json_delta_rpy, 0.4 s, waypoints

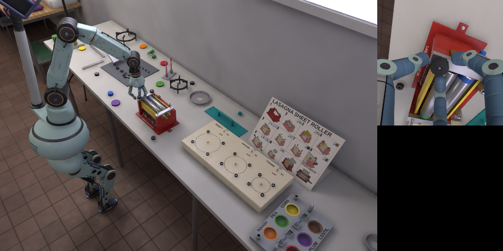R 347 -235 150, 0 0 -100, 97 -23 0, 35, tips 0 -26 147, 23 13 146, -22 13 146. Base. Camera -436 -1447 1250, 51 51 -69, 71 -70 0

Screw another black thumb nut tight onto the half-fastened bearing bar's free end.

{"arm": {"position": {"x": -0.1, "y": -0.3, "z": -0.2}, "rotation": {"roll": -0.2, "pitch": 0.2, "yaw": 50.6}, "index": {"index_x": 0.4, "index_y": 0.2, "index_z": -0.1}, "middle": {"middle_x": -0.3, "middle_y": 0.2, "middle_z": 0.1}}}
